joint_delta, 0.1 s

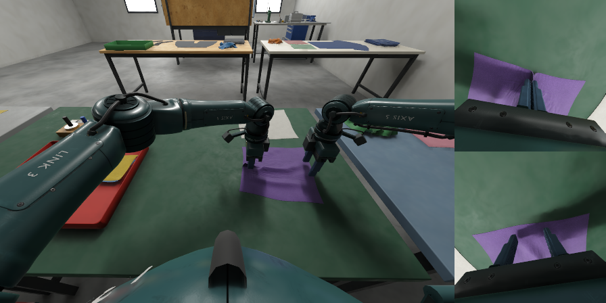R joints 106 51 -118 98 -82 73 -43, 475 -278 29, -1 1 -100, -100 7 1, 54. L joints 91 -6 -102 61 -84 80 152, 494 -82 14, 0 0 -100, 100 -7 0, 2. Torso joints 319. Base. Head 0 43. Camera 112 0 432, 73 0 -68, 0 -100 0

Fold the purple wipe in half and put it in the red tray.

R490494499499495491506500 L498499499498500499499498 B500500500
